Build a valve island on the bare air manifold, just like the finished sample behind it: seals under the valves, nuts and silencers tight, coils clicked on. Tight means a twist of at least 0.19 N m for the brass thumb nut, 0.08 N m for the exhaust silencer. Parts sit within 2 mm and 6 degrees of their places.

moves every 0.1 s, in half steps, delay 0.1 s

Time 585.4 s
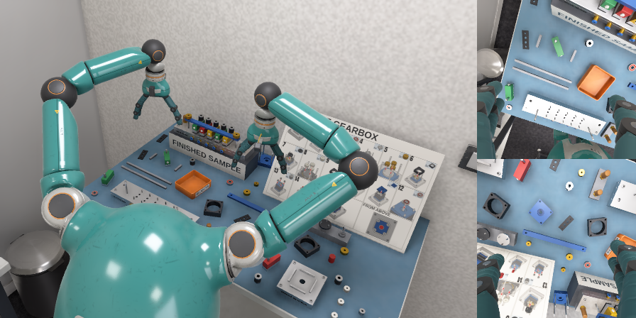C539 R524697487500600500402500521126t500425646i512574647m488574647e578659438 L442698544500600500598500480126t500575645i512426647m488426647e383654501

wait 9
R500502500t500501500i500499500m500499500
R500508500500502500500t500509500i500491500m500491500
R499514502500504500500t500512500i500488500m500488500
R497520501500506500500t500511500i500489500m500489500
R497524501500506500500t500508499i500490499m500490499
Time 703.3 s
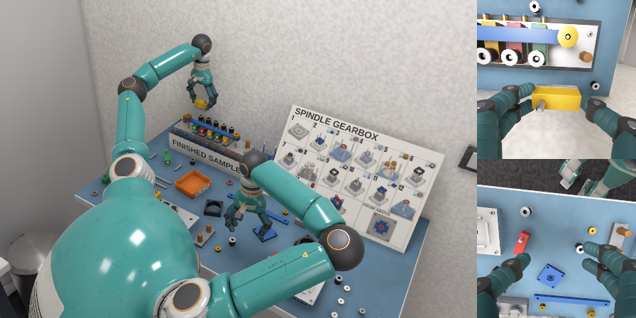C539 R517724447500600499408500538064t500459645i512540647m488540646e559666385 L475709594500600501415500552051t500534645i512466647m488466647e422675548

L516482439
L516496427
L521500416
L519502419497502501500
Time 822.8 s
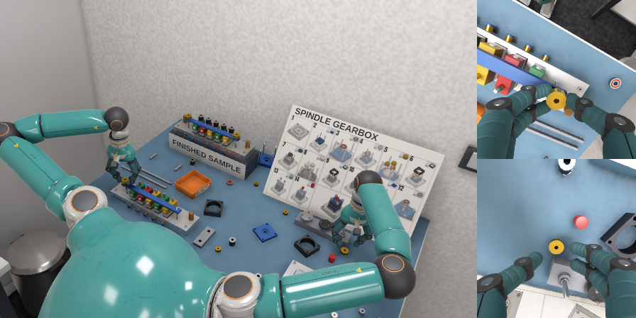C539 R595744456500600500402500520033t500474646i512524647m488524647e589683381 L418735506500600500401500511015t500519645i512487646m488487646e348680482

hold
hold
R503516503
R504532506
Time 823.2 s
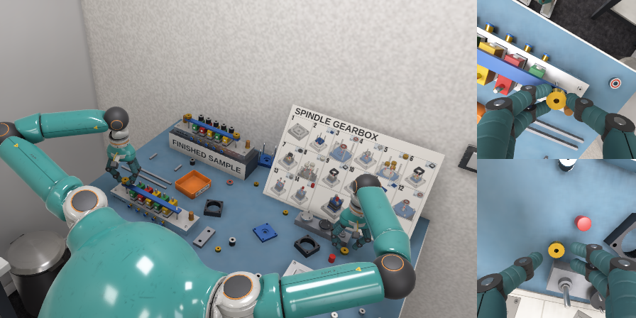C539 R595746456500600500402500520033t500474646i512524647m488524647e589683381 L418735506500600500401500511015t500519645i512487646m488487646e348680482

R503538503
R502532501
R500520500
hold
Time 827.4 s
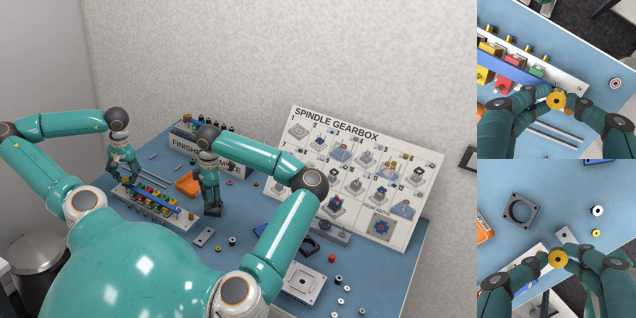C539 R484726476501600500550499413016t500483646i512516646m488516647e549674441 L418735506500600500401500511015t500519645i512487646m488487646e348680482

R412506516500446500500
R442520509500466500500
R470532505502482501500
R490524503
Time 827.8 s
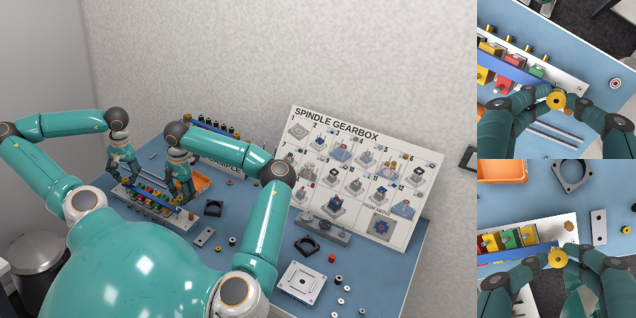C539 R465728479501600499579499439016t500483646i512516646m488516647e532676449 L418735506500600500401500511015t500518645i512486646m488487646e348680482

R497508501
hold
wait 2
R500506500
R498510499
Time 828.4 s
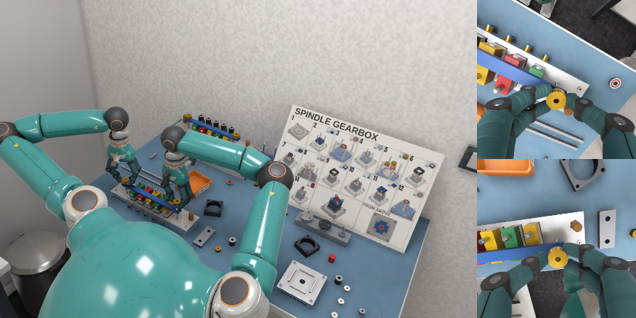C539 R463731480500600500581500441016t500483646i512516646m488516647e532678450 L418735506500600500401500511015t500518645i512486646m488487646e348680482

R496512499
R498510499
R500510500
R500510500
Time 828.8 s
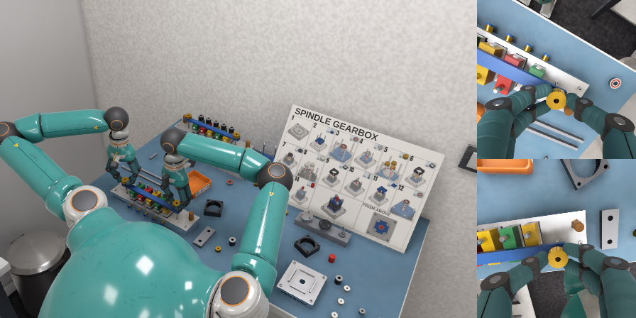C539 R463733479500600500581500441016t500483646i512516646m488516647e532679450 L418735506500600500401500511015t500518645i512486646m488487646e348680482

R500510500
R500512500e500500500
R500510500
R500500500
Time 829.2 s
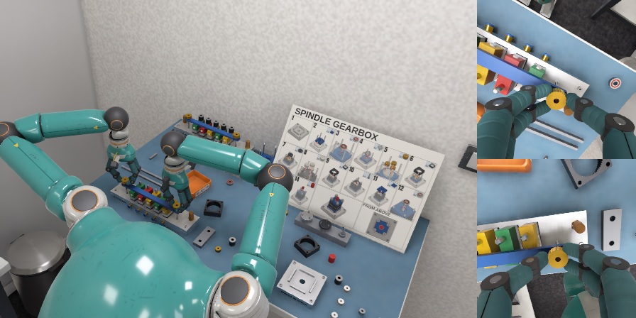C539 R463735479500600500581500441016t500483646i512516646m488516646e532680450 L418735506500600500401500511015t500518645i512486646m488487646e348680482

hold
hold
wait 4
R499500502500530500500t500512496i500491497m500490497 L500500500500530500500t500490496i500509497m500508497
R501500503499576502500 L500500500500578500500m500509497
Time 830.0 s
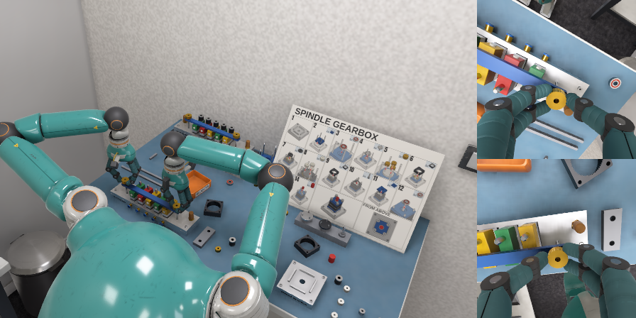C539 R463735479500600500579500439016t500483646i512516646m488516646e532680450 L418735506500600500401500514015t500518645i512486646m488487646e348680482

R501500503499608502500m500489496 L499500502500608500500
R502500501500618500500i500491497e498480495 L501500503500614500500
R502500501500618500500 L501500503503616499500
R502500501500616500500e497470490 L501500503503616499500
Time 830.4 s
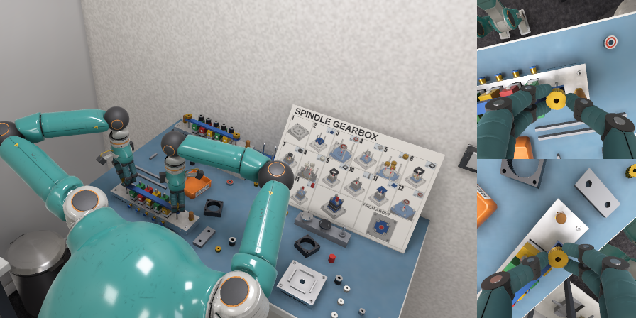C539 R463735479500600500503500400015t500483646i512515646m488515646e532676449 L418735506500600500447500585014t500518645i512486646m488487646e348680482

R502500501500618500500 L502500501502618501500
R501500498500618500500 L502500501500616500500
R501500498500618500500e497474490 L502500501500618500500
R501500498500618500500 L502500501501618498500
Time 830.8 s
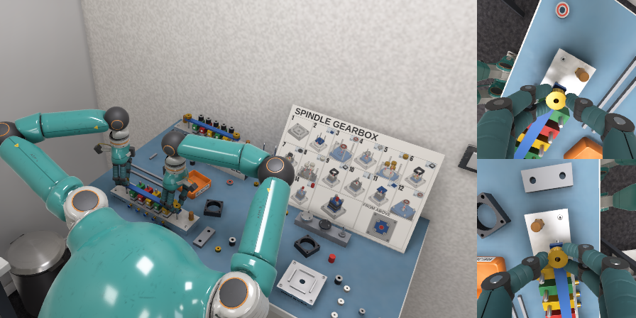C539 R463735479500600500432500426015t500483646i512515646m488515646e531672448 L418735507500600499521501598014t500518645i512486646m488487646e348680482

R501500498500620500500e494470489 L502500501503618499500
R501500498500618500500 L502500501503618499500
R499500497500616500500e490468487 L503500499500616500500e500506504
R499500497502618501500 L503500499500616500500
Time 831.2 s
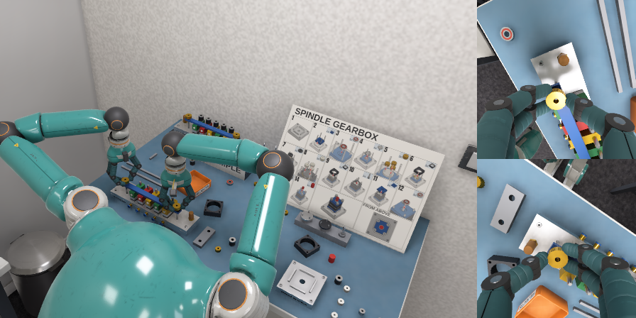C539 R464735479501600500400501505015t500483646i512515646m488515646e530666445 L418735506500600500588500547014t500518645i512486646m488487646e348680482

R499500497502620501500e487464484 L503500499501618498500
R497500497499618502500 L503500499501618498500
R496500499499618502500e481466484 L503500499503618499500
R496500499500618500500 L503500499503618499500
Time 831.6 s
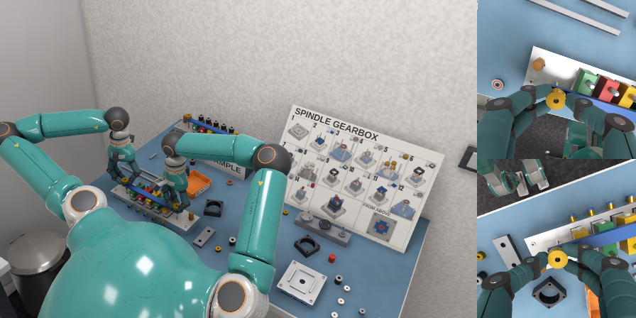C539 R464735479500600500449500586014t500483646i512514646m488515646e526657442 L418735506500600500588500453014t500518645i512486646m488487646e348681482

R496498499500618500500e475464481 L501498498501618498500
R496498499502618501500 L501500498500618500500
R496498499502616501500 L501500498500616500500
R496498500500616500500e486486492 L501498498500614500500
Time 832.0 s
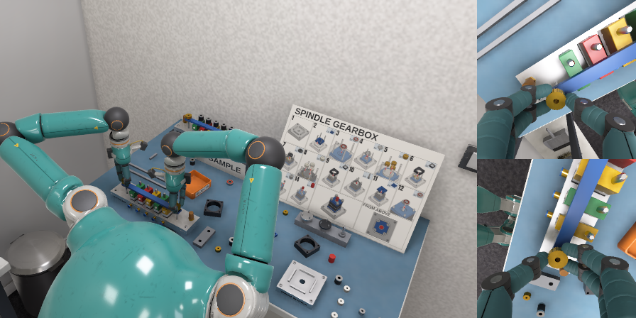C539 R463735479501600500534500594014t500483646i512514646m488515646e521650438 L418735506500600500521500402014t500518645i512487646m488487646e348680482

R496498500499612502500e496498500 L501500498500612500500e499506502
R497500501501612503500e503504503 L500500500500612500500
R497498501502612501500e505506504 L500498500501612498500
R497498501500612500500 L498500499500610500500
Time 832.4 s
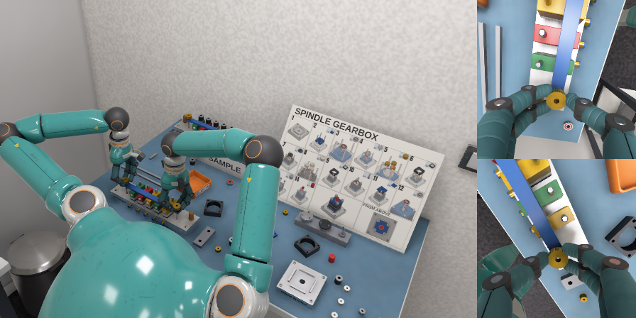C539 R463735479500600500592500538014t500484646i512515646m488516646e521650438 L418735506500600500442500418014t500518645i512487646m488487646e348681482

R497498501500596500500 L498500499500596500500
R497498501500550500500 L498498499500552500500
R497498501500516500500
hold
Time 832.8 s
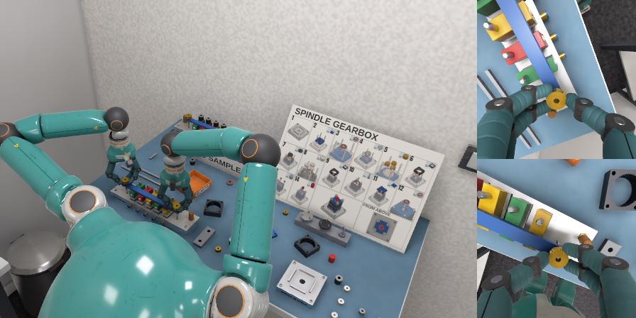C539 R463735479500600500600500494014t500484646i512515646m488516646e518648437 L418735506500600500413500451014t500518645i512487646m488487646e348681482

hold
R498500499t500507497i500495498m500493498 L500500500t500494498i500506498m500505498
Rt500501500i500499500m500499500e511508504 Lt500499500i500501500m500501500
R500498500t500499500i500501500m500501500 L502498501t500501500i500499500m500499500
Rt500497500i500502500m500502500 Lt500502500i500497500m500497500
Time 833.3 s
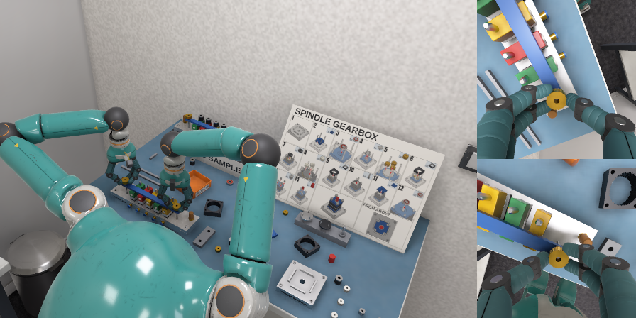C539 R463735479500600500600500494015t500483646i512516647m488516647e519649437 L418735506500600500413500451015t500519645i512487646m488487646e348681482

R500500500500480500500t500496500i500503500m500503500e516516509 L500500500500482500500t500503500i500496500m500496500
R500500500500434500500t500494500i500505500m500505500 L500500500500438500500t500503500i500496500m500496500
R503500499500398500500t500496499i500505499m500505499 L500500500500400500500i500497500
R502500501500384500500m500502499e523534518 L500500500498382499500t500500499i500496500m500496500
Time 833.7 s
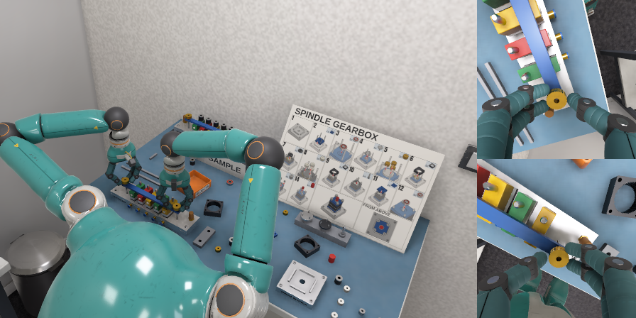C539 R463735479500600500599500516024t500479646i512519647m488520647e522653439 L418735506500600500425500434022t500522646i512483646m488483646e348681482

R502502501500382500500i500501500 L500500500498380499500t500499500i500496500m500496500
R501502498501382498500 L500500500500382500500
R501500498501380498500e516530513 L500500500499380502500
R500500500500382500500 L500500500498382499500t500501500
